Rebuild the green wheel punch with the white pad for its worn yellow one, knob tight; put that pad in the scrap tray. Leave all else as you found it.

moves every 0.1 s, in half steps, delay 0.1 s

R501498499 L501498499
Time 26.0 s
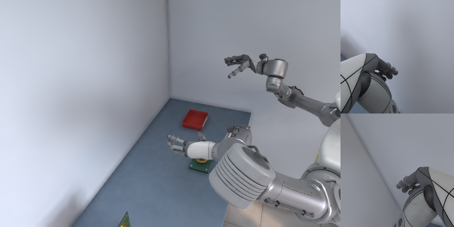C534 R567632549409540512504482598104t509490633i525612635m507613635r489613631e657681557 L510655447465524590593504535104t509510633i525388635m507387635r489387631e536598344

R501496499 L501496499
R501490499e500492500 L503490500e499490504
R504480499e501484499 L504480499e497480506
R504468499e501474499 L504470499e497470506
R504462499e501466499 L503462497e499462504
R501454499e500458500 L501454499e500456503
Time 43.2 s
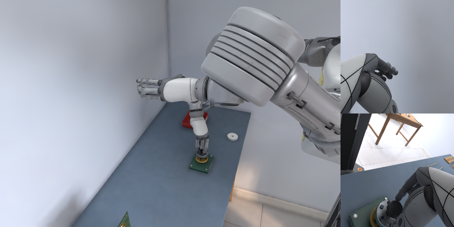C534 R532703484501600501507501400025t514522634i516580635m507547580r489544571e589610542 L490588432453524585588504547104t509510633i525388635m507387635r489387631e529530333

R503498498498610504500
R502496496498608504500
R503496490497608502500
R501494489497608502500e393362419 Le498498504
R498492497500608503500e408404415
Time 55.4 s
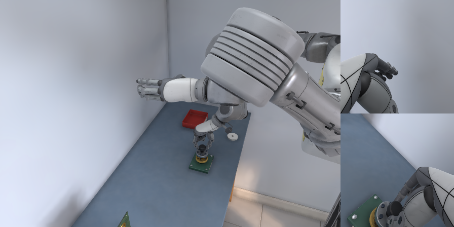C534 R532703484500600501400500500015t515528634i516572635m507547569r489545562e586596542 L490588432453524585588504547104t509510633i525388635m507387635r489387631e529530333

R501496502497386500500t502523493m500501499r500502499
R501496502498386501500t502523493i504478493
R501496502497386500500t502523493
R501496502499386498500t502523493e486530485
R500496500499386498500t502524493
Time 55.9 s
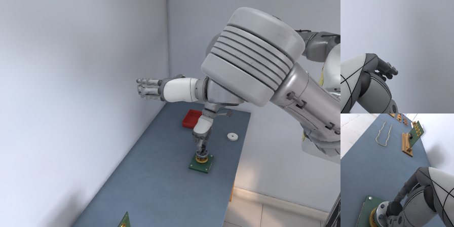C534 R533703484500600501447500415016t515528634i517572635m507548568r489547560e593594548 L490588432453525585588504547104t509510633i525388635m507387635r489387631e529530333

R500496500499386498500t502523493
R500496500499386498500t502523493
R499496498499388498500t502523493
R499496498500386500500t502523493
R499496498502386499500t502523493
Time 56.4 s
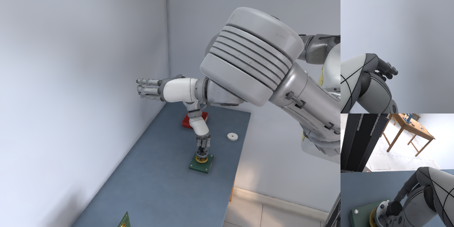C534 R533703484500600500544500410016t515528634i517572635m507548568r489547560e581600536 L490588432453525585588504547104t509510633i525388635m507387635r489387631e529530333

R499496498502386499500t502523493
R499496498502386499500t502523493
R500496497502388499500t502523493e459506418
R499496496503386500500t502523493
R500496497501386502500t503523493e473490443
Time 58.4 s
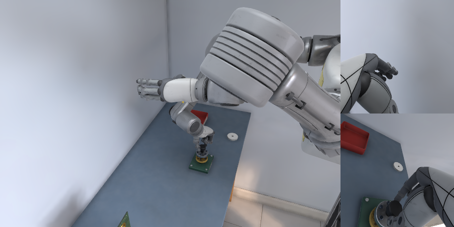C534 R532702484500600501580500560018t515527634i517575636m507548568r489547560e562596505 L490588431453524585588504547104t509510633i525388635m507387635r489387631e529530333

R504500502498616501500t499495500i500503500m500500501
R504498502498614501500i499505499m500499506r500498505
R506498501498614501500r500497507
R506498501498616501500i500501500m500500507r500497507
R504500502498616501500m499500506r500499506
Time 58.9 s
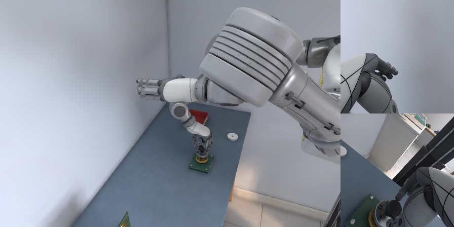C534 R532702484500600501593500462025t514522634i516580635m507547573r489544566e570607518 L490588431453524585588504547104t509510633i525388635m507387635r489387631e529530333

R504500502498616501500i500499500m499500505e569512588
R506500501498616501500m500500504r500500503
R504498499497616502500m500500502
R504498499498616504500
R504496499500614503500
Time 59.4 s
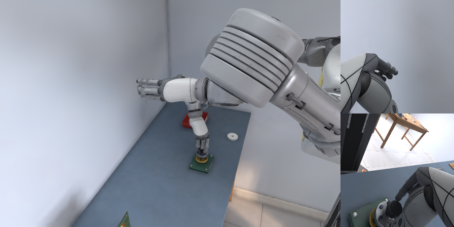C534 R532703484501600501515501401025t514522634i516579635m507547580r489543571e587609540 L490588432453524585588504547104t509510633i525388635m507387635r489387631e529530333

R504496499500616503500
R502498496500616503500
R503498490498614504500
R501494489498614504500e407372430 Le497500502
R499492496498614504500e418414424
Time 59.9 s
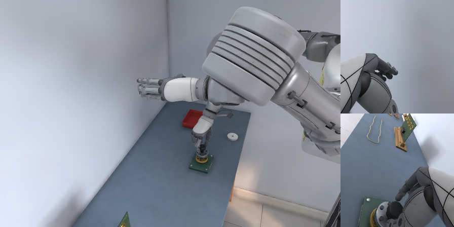C534 R532703483501600499423500436025t514522634i516579635m507547580r489543571e591594547 L490588432453525585588504547104t509510633i525388635m507387635r489387631e529530333

R501498507504616502500t500501500e454482455
R506500508506616501500e491550489
R512502509506616498500t501503500e504588499 Le498500504
R512502506506616498500
R510502500504614499500e472572458
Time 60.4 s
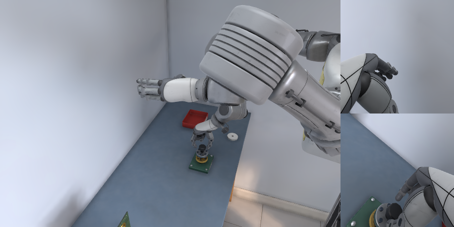C534 R532703484501600498406501534025t514522634i516579635m507547580r489543571e582592539 L490588432453525585588504547104t509510633i525388635m507387635r489387631e529530333

R505496493506606501500e466556447
R503496495504592499500e472550451
R503496495504566499500
R504498499504532499500
hold
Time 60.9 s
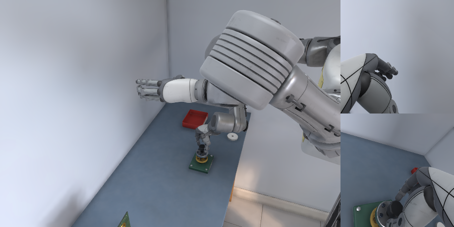C534 R532703484500600499457501591024t514523634i516579635m507547580r489543571e577606530 L489588431453524585588504547104t509510633i525388635m507387635r489387631e529531333

hold
hold
Rt501503500i500498500
Rt501504500i500496500
Rt501504500
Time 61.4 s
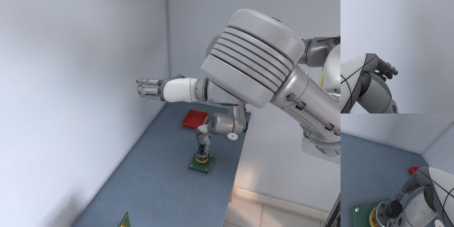C534 R532702484500600500458500591023t514524634i516579635m507547580r489543571e576607528 L490588431453524585588504547104t509510633i525388635m507387635r489387631e529531333

Rt501504500i500496500
Rt501504500i500496500
hold
Rt500503499
Rt501511497i501489497m500500498r500500498
R503498500t501520494i502481494m500500496r500500497
Rt502522494i503479494r500500497
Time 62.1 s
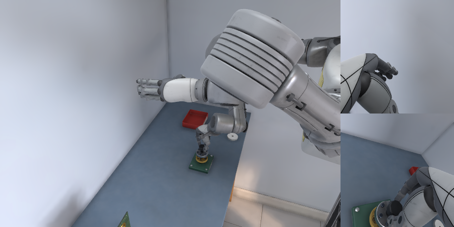C534 R532702484500600500458500591015t515529634i517574635m507547579r489543570e576607528 L490588431453524585588504547104t509510633i525388635m507387635r489387631e529530333

R503496500498486501500t502522494i503479494m500500497r500500497
R503496500498460501500t502522494m500500497r500500497e507478515
R501496502500430500500t502521494m500500497r500500497
R501496502500406500500t502521493m500500497r500500497e523450543
R502496499498392501500t502522493m500500497r500501497e531446549
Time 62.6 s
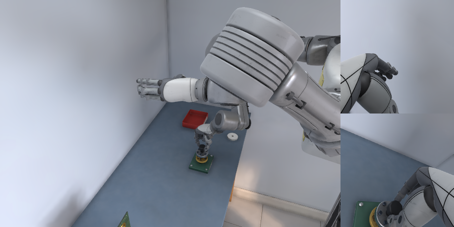C534 R532702484501600500430500571015t515529634i517573635m507547573r489543565e578603532 L490588432453524585588504547104t509510633i525388635m507387635r489387631e529530333

R503496500498386501500t502522493m500500497r500501497e551464562
R503496500498386501500t502522493m500500497r500501497
R503496500498386501500t502523493m500501497r500501498
R502496499497386500500t502523493
R502496499497386500500t502523493r500502499
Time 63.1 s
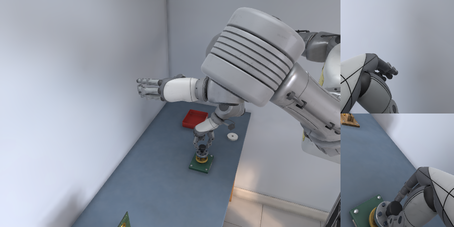C534 R532702484500600501402500480015t515529634i517572635m507548569r489545561e588594545 L490588432453525585588504547104t509510633i525388635m507387635r489387631e529530333

R502496499497386500500t502522493
R502496499497386500500t502523493
R500496500499386498500t502523493e491534489
R500496500499386498500t502523493
R500498500499388498500t502523493
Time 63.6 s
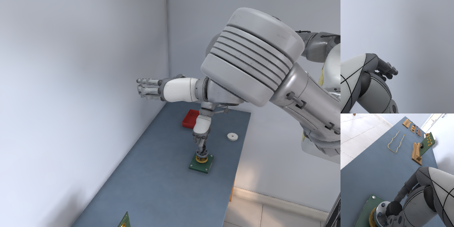C534 R533702484500600501464501407015t515529634i517572635m507548568r489547560e592595548 L490588432453525585588504547104t509510633i525388635m507387635r489387631e529530333

R500496500499388498500t502523493
R500496497499388498500t502523493
R500496497500386500500t502522493
R500496497502386499500t502522493
R500496497502388499500t502522493e431502399
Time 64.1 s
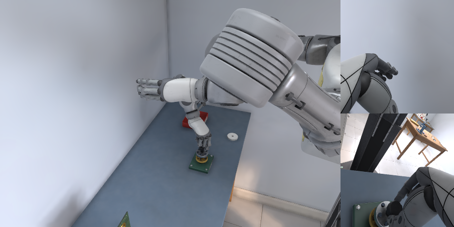C534 R533702484499600499560500420015t515529634i517573635m507548568r489547560e578601533 L490588432453525585588504547104t509510633i525388635m507387635r489387631e529530333

R500496497502388499500t502522493
R500496497502386499500t502522493e457508416
R500496497502386499500t502522493
R502498496502388499500t502522493
R503496498503386500500t501522493e475482449
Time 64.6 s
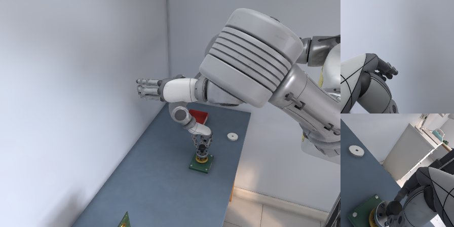C534 R532702484500600499600500506015t515529634i517573635m507548568r489547560e566601513 L490588432453524585588504547104t509510633i525388635m507387635r489387631e529530333

R502496496501386502500t502522493
R503496498500394500500t502522493e486472473
R503496498500406500500t502522493e490474480
R503496498500434500500t502522493
R503496498500466500500t502522493
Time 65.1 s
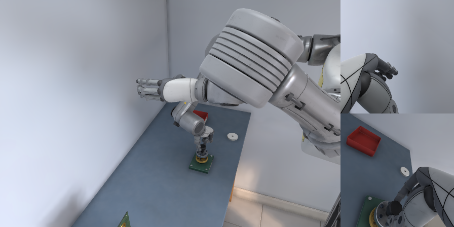C534 R532702484500600500556500583015t515529634i517573635m507548568r489547560e561594504 L490588431453524585588504547104t509510633i525388635m507387635r489387631e529530333

Rt501522493
Rt501522493
Rt501522493
R503498498500510500500t500511497i501490497
R503498498500524500500t500499500i500499500
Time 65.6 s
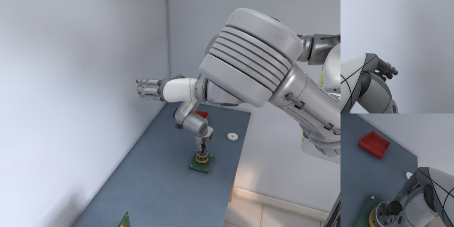C534 R532702484500600500550500587015t515529634i517573635m507548568r489547560e561592503 L490588432453525585588504547104t509510633i525388635m507387635r489387631e529530333

R503498500501550502500i500501500
R503498500500582503500t500499500
R503498500498604501500t500499500
R504500502497612500500i500500499
R504500502500612500500t499496500i500503500
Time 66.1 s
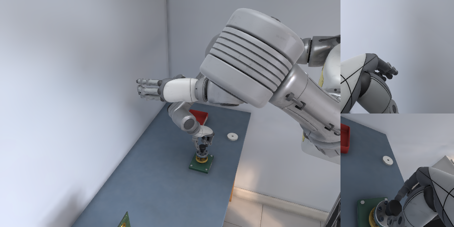C534 R532702484500600500591500540018t515527634i517576635m507548568r489547560e563599507 L490588431453524585588504547104t509510633i525388635m507387635r489387631e529530333

R504500502500612500500
R504498502498610501500t499496500m500500502r500499502
R504498502498610501500m500499506r500498505
R506498501498612501500m500500506r500497507
R506500501498612501500m500500507r500498507
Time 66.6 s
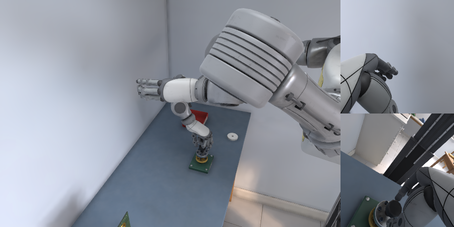C534 R532702484501600501584500445024t514523634i517579635m507547572r489545564e573609522 L490588431453524585588504547104t509510633i525388635m507387635r489387631e529530333

R504500502500612503500m500500506r500499506
R503498500500612503500i499500500m500499505e574496582
R504496499498612504500
R506498498498612504500
R504498499500612503500m500500501
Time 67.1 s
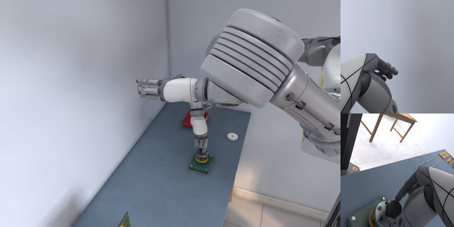C534 R532702484501600501499501400024t514523634i516579635m507547579r489544571e590609543 L490588432453524585588504547104t509510633i525388635m507387635r489387631e529530333

R503498498500612503500
R502496493498612504500
R503496488498610504500e409366439
R501492492498610504500e402388414
R500494503501612502500e434448432
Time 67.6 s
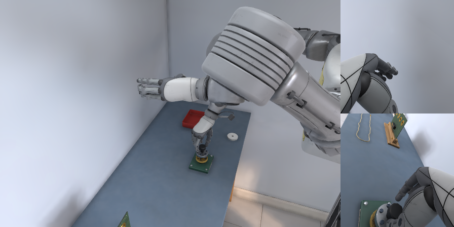C534 R532702483501600498416500446025t514522634i516579635m507547580r489544571e588589545 L490588432453524585588504548104t509510633i525388635m507387635r489387631e529530333

R503498508504614502500e473518473
R509502508506612501500e505578503
R511502507506612498500e512604506
R511502504503612498500
R507500499504604499500
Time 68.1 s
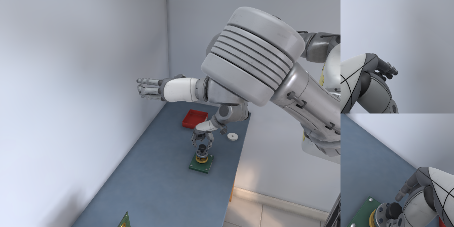C534 R532702484500600498410501543025t514522634i516579635m507547580r489544571e582594539 L490588432453525585588504547104t509510633i525388635m507387635r489387631e529530333

R503496495506590501500e473552455
R503496495504564499500
R505496496504532499500
hold
hold
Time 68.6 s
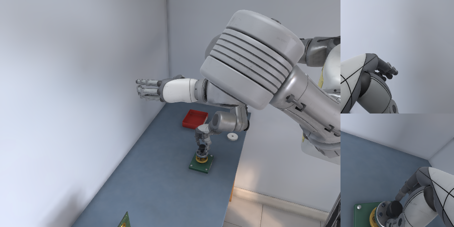C534 R532702484500600500448500585024t514522634i516579635m507547580r489544571e578607531 L489588431453524585588504547104t509510633i525388635m507387635r489387631e529530333

hold
hold
Rt500501500i500498500
Rt501504500i500495500
Ri500494500
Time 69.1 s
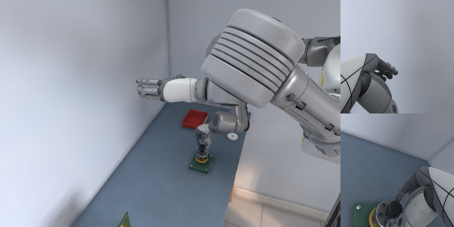C534 R532702484500600500447500585024t514523634i516578636m507547580r489544571e578607531 L490588431453524585588504547104t509510633i525388635m507387635r489387631e529530333

R503498500t501504500i500494500
Rt500503500i500494500
Rt500503500i500499499
Rt500499500i500497499
Rt500506499i501490498m500500499r500500499
Rt501514497i502483496m500500496r500500497
Rt501520495i503478494
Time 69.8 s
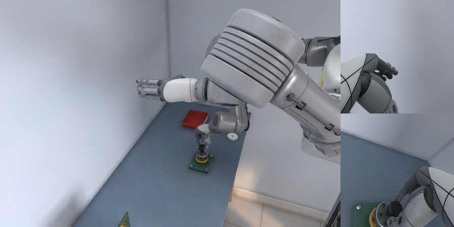C534 R532702484500600500447500585017t515527634i516574635m507547580r489544571e578607531 L490588431453524585588504547104t509510633i525388635m507387635r489387631e529530333

R504498499498496501500t501519495m500500496r500500497
R504498499498474501500t501519494i503478493m500500497r500500497
R504500499500446500500t501519495m500500497r500500497e513468526
R503500500500418500500t501518495i504478493m500500497r500500497
R503498500500400500500t501518495m500500497r500501497e530452545
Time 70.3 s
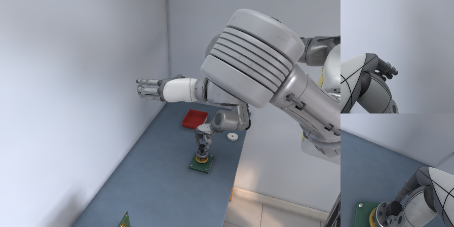C534 R532702484500600500433500574015t515529634i516572635m507547574r489544566e579604533 L490588432453524585588504547104t509510633i525388635m507387635r489387631e529530333

R503498500498392501500t501519495m500500497r500501497e535448548
R504500499497388500500t501519495m500500497r500501497e552468556
R504498499499390498500t501519495m500501497r500501498
R503498500497390500500t501519495
R503498500497390500500t502520495r500502499
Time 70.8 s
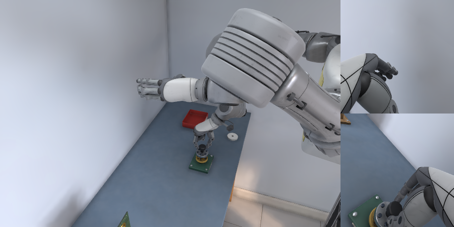C534 R532702484500600501400500490015t515528634i517571635m507547569r489545561e588594545 L490588432453524585588504547104t509510633i525388635m507387635r489387631e529530333

R503498500497390500500t502520495i503480494m500501499
R503498500497390500500t502520495
R503500500497390500500t502520495e493532491
R501500502499390498500t502520494
R501500502499390498500t502520495
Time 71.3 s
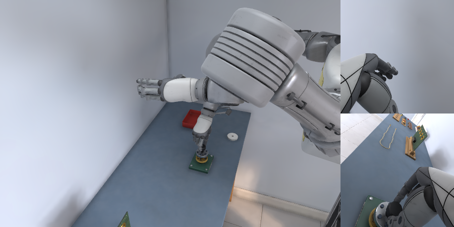C534 R532702484500600500453500412016t515527634i517571635m507549568r489547560e592594548 L490588432453525585588504547104t509510633i525388635m507387635r489387631e529530333

R500500500499390498500t502520494
R500500500500390500500t502519494
R500500500502390499500t502519495
R500498500502390499500t502519495
R499498498502390499500t502519495
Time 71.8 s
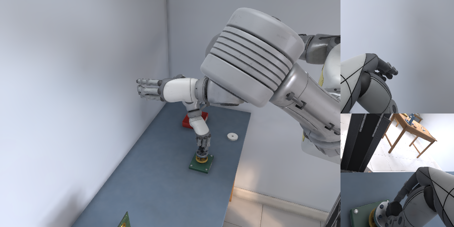C534 R533702484499600500546500411016t515528634i517571636m507549568r489547560e578599534 L490588432453525585588504547104t509510633i525388635m507387635r489387631e529530333

R499500498502390499500t502519495
R499498498500390500500t502520495e455512416
R500498497501390502500t502519495
R500500497501390502500t502520495e469496435
R500500497503390500500t502520495e474494444
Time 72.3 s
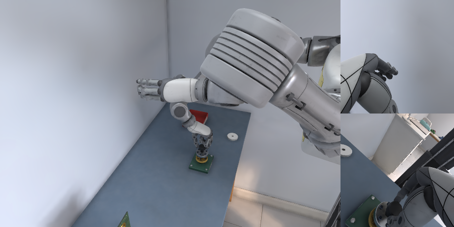C534 R533702484500600499599500489016t515528634i517571636m507549568r489547560e566600514 L490588431453525585588504547104t509510633i525388635m507387635r489387631e529530333

R499498496503390500500t502520495
R500498497501392502500t502520494e483476465
R500500497500402500500t502520494
R502500496500418500500t502520494
R502496496501450502500
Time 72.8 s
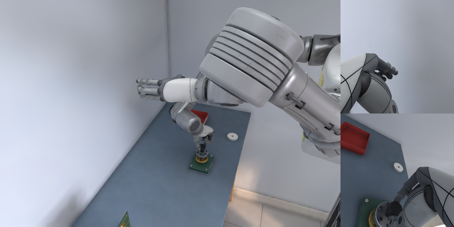C534 R532702485500600500568500574016t515528634i517571636m507549568r489547560e561594505 L490588431453524585588504547104t509510633i525388635m507387635r489387631e529530333

R502492496
hold
hold
hold
hold
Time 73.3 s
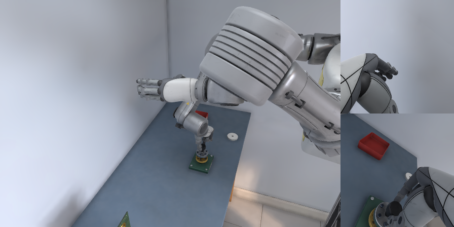C534 R532701484500600501550499587016t515528634i517572636m507549568r489547560e560590502 L490588432453525585588504547104t509510633i525388635m507387635r489387631e529530333

R503482498498514501500t503518495
R502468496498530501500
R499464488498550501500t503517496i502480494
R497472480499566498500i502481494
R497484480499576498500t503517496
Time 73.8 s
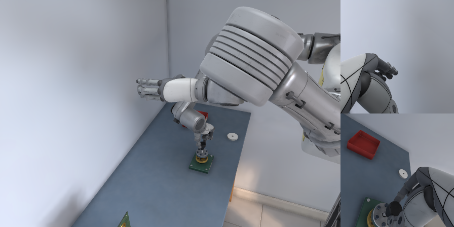C534 R532696483499600500565500576016t515528634i517572636m507549568r489547560e561589504 L490588431453524585588504547104t509510633i525388635m507387635r489387631e529530333

R499496483500578500500i502482495
R500508480500578500500
R497512474498578501500
R497516470498576501500
R495518468498576501500
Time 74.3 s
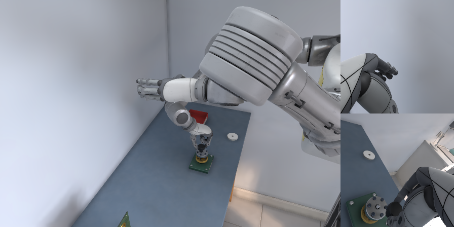C534 R530696477500600500599499517016t515527634i516571636m507549568r489547560e563599507 L490588432453525585588504547104t509510633i525388635m507387635r489387631e529530333

R496520465498576501500
R496520465498576501500
R496520465498576501500
R494520464500576503500
R494520464500576503500
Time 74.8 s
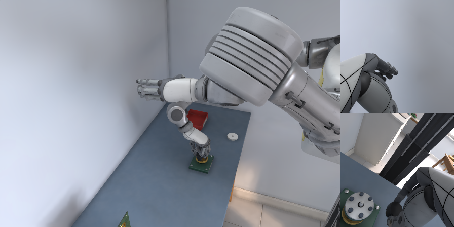C534 R528701468501600500587499451016t515527634i516571636m507549568r489547560e568610513 L490588431453524585588504547104t509510633i525388635m507387635r489387631e529530333

R496518465498578501500
R497518470498578501500
R497516474500576503500
R500516477500576503500
R500518480498572504500
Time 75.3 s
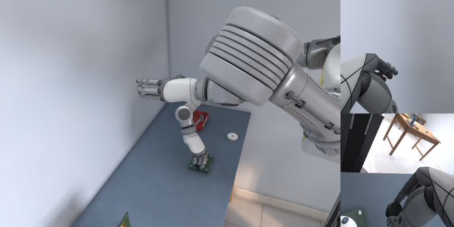C534 R526706460501600501536500407016t515527634i516571636m507549568r489547560e575615522 L490588431453524585588504547104t509510633i525388635m507387635r489387631e529530333

R500540477498550504500
R499560473500524503500
R500562477
R500548490500500503500
R502524499
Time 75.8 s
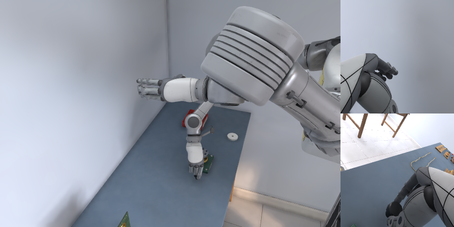C534 R525718454501600500500500400016t515527634i516571636m507549568r489547560e579622523 L490588432453525585588504547104t509510633i525388635m507387635r489387631e529530333

hold
hold
hold
hold
hold
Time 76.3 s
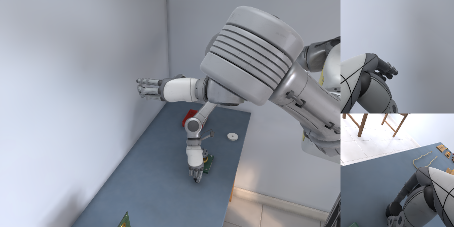C534 R525721454500600500500500400016t515527634i516571636m507549568r489547560e579625522 L490588432453524585588504547104t509510633i525388635m507387635r489387631e529530333

R503502500
R503506500
R503508500
R503508500
R503498500
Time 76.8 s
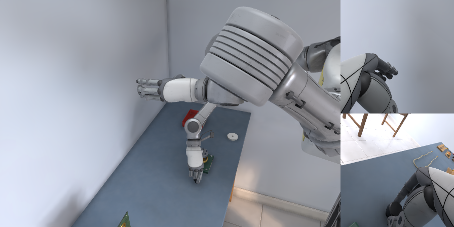C534 R525722454500600500500500400016t515527634i516571636m507549568r489547560e579626522 L490588432453524585588504547104t509510633i525388635m507387635r489387631e529530333

hold
hold
hold
hold
hold
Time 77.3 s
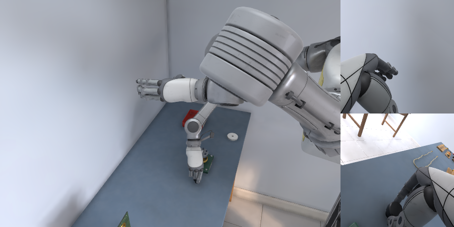C534 R525722454500600500501500400016t515527634i516571636m507549568r489547560e579626522 L490588431453524585588504547104t509510633i525388635m507387635r489387631e529530333

Rt502515496i502484495
R501500502t501507498i501493498
Rt500499500i500501500
R503500500
Ri500501500
Rt500499500i500501500
R503492500t500499500i500502500
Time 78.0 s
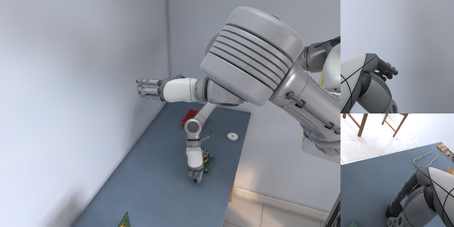C534 R525722454500600500501500400019t514525634i516573636m507549568r489547560e579626522 L490588432453524585588504547104t509510633i525388635m507387635r489387631e529530333

R503484500t499495500i500506500m500499502r500499502
R501464502497504500500t499492500i500509500m500499506r500498505
R504446502496510498500t498490500i500511500m500498508r500499506
R505438509489534496500t498490500i500510500m500499508r500499506
R506440518479558493500t498490500i500510500m500500506r500499505
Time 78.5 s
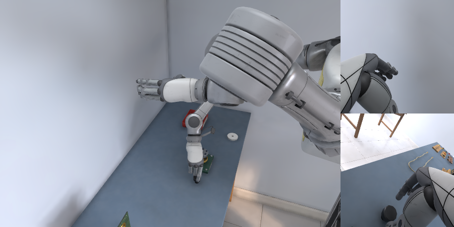C534 R525714454501600498495498400033t513516634i516584636m507547574r489545566e579622525 L490588431453524585588504547104t509510633i525388635m507387635r489387631e529530333

R511450530474572490500t498491500i500509500r500498504
R516460536471576489500t499495500m499500502r500499503
R516474536473576491500t500499500
R516486533473576491500m500500501
R517490538473576491500
